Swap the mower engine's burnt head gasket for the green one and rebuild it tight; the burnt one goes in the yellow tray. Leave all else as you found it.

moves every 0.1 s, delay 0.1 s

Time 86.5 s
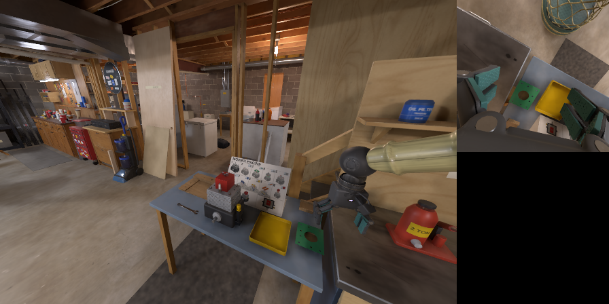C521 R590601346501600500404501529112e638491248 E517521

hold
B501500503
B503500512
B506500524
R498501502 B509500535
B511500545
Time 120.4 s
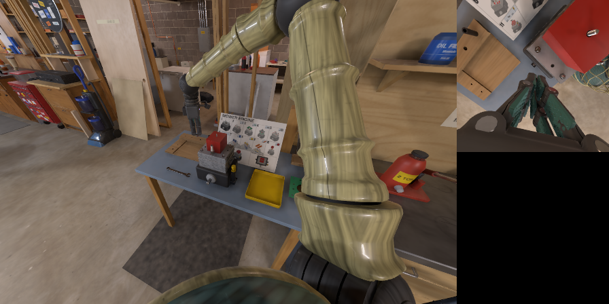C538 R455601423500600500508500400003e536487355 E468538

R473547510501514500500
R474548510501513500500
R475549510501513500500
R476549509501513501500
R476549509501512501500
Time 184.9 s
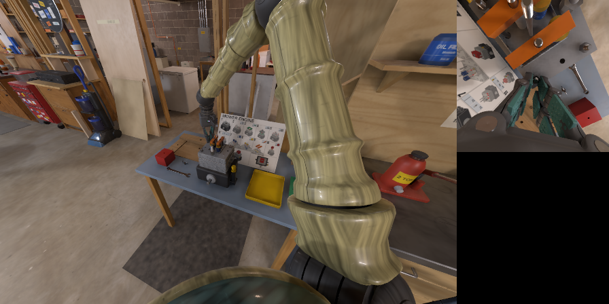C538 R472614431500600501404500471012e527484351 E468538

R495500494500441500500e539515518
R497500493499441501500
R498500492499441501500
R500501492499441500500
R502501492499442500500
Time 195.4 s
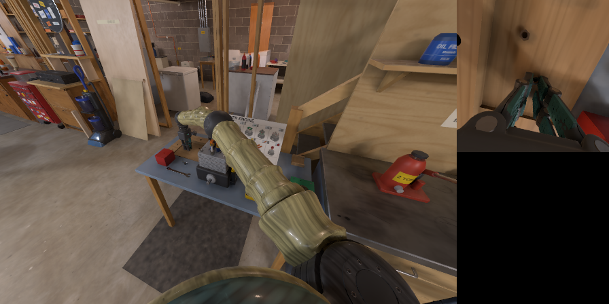C538 R424662473500600500463500407012e490568379 E468538

hold
R500500500
hold
hold
hold
R500500500500500500510
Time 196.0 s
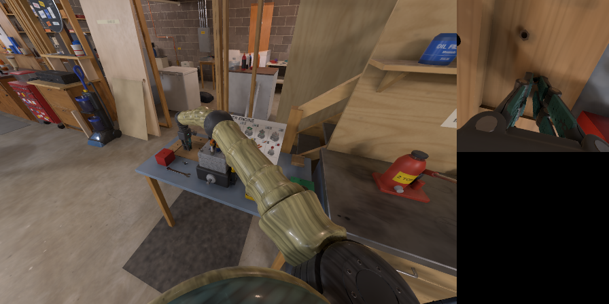C538 R424662473500600500463500407012e491567379 E468538

R500500500500500500509
R500500499
hold
hold
hold
R505482492500505500500
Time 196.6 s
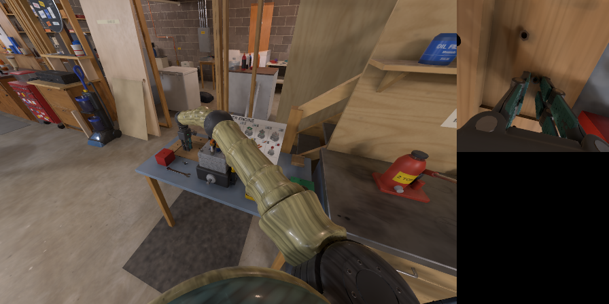C538 R424662473500600500463500407021e491567379 E468538

R511464484500512500503
R517454475501518500500e530430499
R521459466500523500500
R523462463499526500500
R524462462499527500500
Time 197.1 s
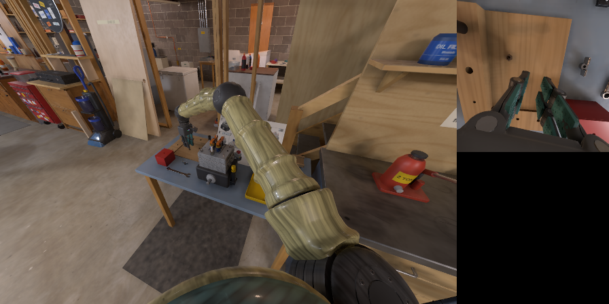C538 R431646462500600501441501419024e502539379 E468538

R524460461499527500500
R525460461499527500500
R524461462499528500500
R524461463499528500500
R524461462499527499500e514451466
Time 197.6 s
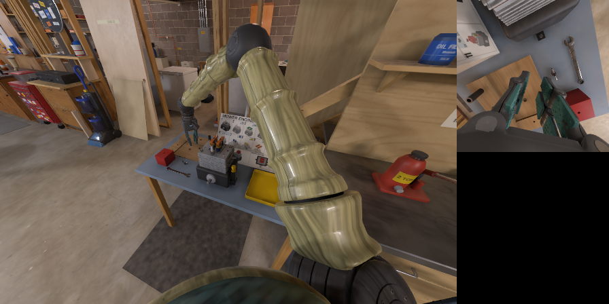C538 R445626441500600501409500459024e513504365 E468538

R524461461499527499500
R525462461499528500500
R525463461499529500500
R525467460499529500500
R524473462499527499500
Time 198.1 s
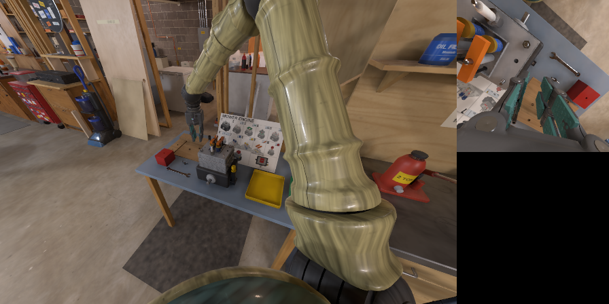C538 R459606420500600501401500511024e520478343 E468538

R516492475499518499500
R505512491
R500523501
R499523502e496510512
R500520499
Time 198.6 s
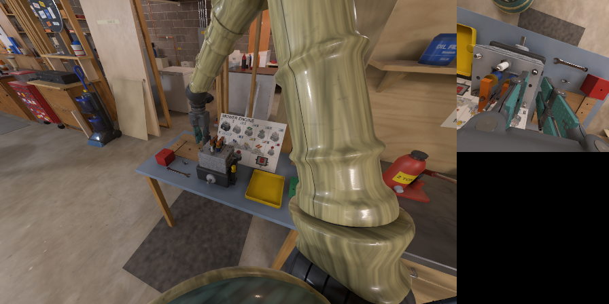C538 R466605409500600501407500537024e519470333 E468538

R500519498500500500497
R499517500
R499512501
R500505500
R500501498500500500488
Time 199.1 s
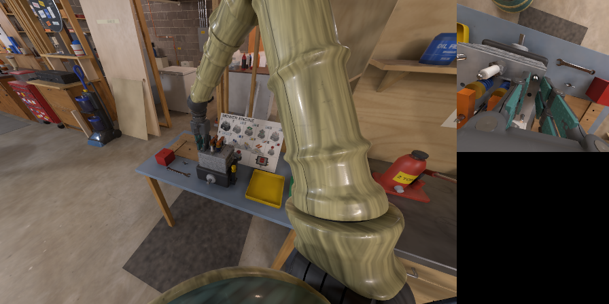C538 R466614410501600500407501537021e517474338 E468538

R500500499
hold
hold
R500500500500500500496
hold
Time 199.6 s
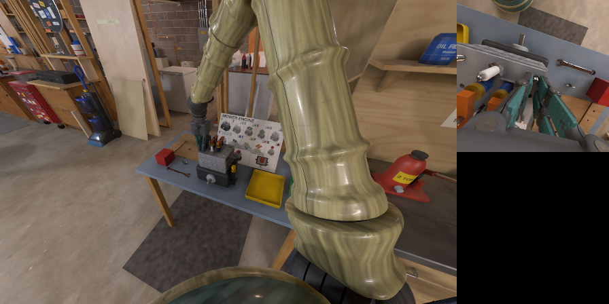C538 R466614410501600500407501537012e517474338 E468538

hold
R496500500500475500500
R493501501500451500500
R492501499500442501500e539513525
R493501498500441501500e542515526
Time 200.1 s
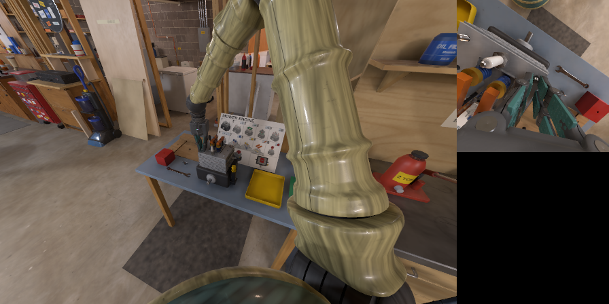C538 R464614410502600500400502502012e522476342 E468538

R493501496499441501500e539517525
R494501494499441501500e537519524
R496501493499440501500e537521523
R497501492499440501500e536522522
R499501492499441500500e535523521
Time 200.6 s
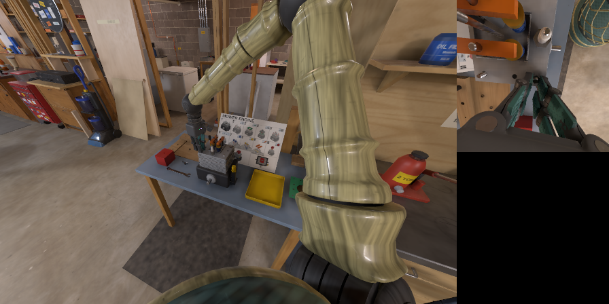C538 R461614408501600501455501411012e541485354 E468538

R501501492499442500500e533524519
R503501493499445501500e531524517
R503501495499456501510e525520513
R501501500499495500509e504504503
R499501505499536500500
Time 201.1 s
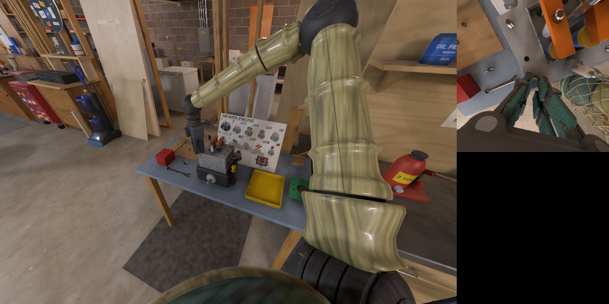C538 R461614404500600501552501414014e557496363 E468538

R497501506500555500500e473480486
R498501506500559500500e470479484
R501501508500559500500e469479482
R503501509501559500500e468480481
R505500506500559500500e469481480
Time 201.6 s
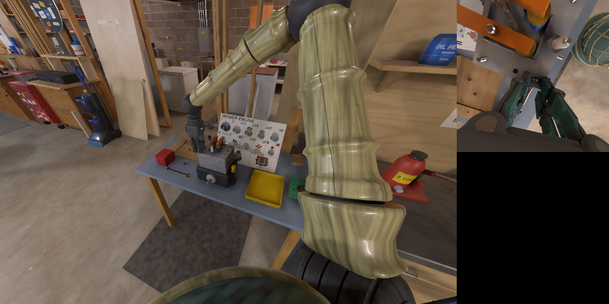C538 R461615407500600500474500403021e544487356 E468538

R505500505500558500500e468483479
R505500504500551500500e470486480
R505500502500540500488e476489484
R504500500500522500500e487494492
R501500500501502500500e498499499
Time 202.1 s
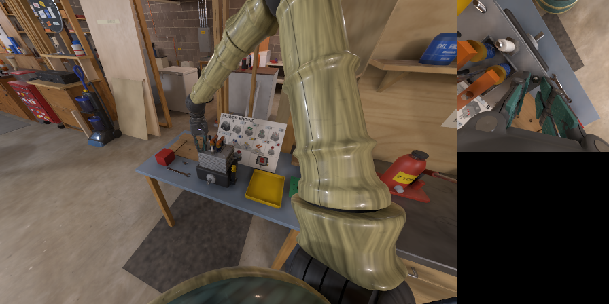C538 R463614410500600500404500474021e528478345 E468538

R497500498500476499500e514506509
R494500497500453499500
R494500495500443500496
R495500494500441500500
R497501493499440500500e537522523
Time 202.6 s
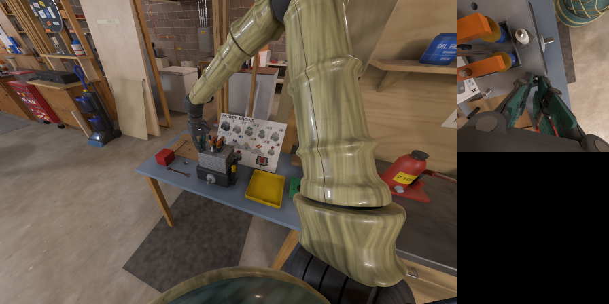C538 R462614409501600501418501442012e536482350 E468538

R498501492499440500500e538525523
R500501492498441501500
R502501492498443501500
R503501494499449500500
R503501496500463500510
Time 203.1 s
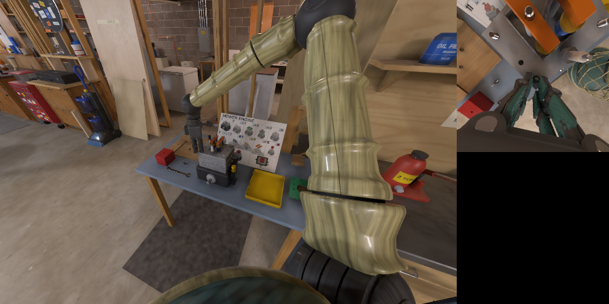C538 R460614405500600501527501404012e553493360 E468538

R501501501500501500509e503503503
R499501505499539500500
R498501507499555500500
R498501507500559500500
R501500508501559500500e470480482
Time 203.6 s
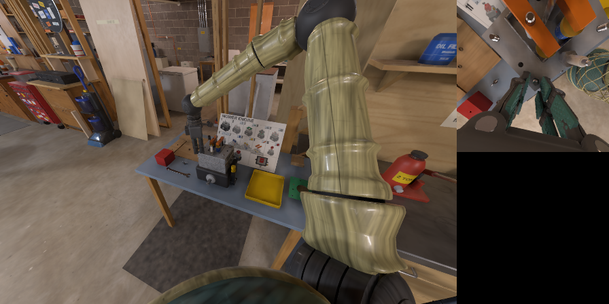C538 R460614406500600500507500400021e551491359 E468538

R504500508501559500500e472481482
R505500507500559501500
R505500505500557500500
R504500504500550500500
R504500502500540500488
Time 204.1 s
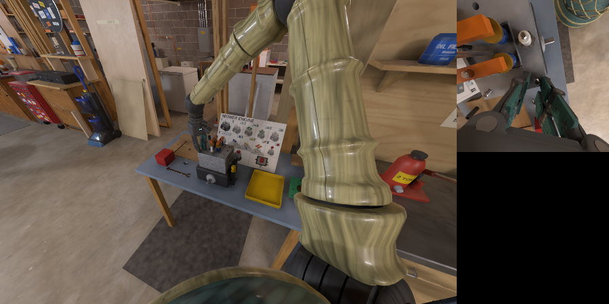C538 R462614409500600500413500450021e534481349 E468538

R504500501500523500500
R501500500500503500500
R497500498500475500500e516506510
R495500497500453499500
R494500495500443500496e534517521
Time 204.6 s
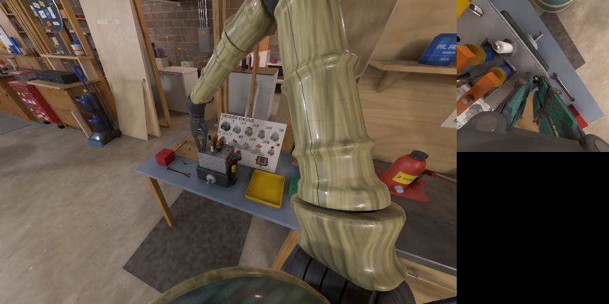C538 R463615410500600500404500470012e530479347 E468538

R495500493500440500500e538520523
R497500492499440501500e537522523
R499500492499441501500e535523521
R501500492499440500500e534524520
R502500492499441500500e532525518
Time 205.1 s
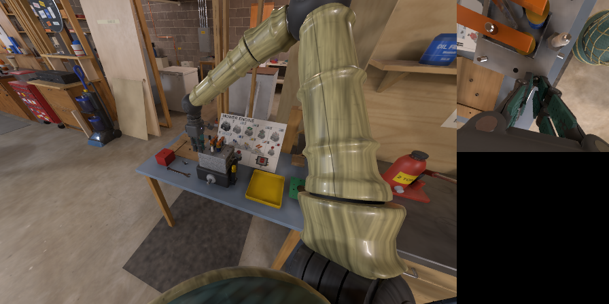C538 R460614406501600501483501402012e547488357 E468538

R503500494499449500500e528522515
R504500495499459500500e522518512
R503500498500476500500e513511507
R502500500500491500500
hold
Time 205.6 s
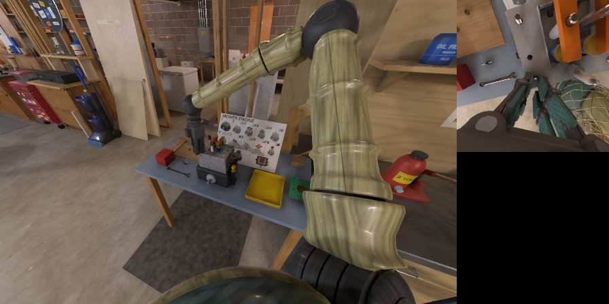C538 R461614403500600501560501420012e559498364 E468538

hold
R500501504500524499510
R499501507500549500509
R500500509500558500500e473478485
R500500508500559500500e472479484
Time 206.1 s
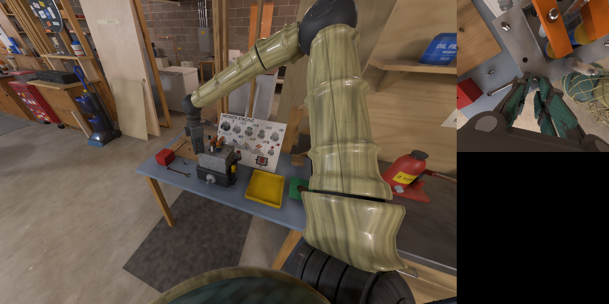C538 R460614404500600500540500408017e554494361 E468538

R501500508501559499500e470479483
R503500507500559499500
R504500506500559500500
R505500505501557500500
R506500503501550500500
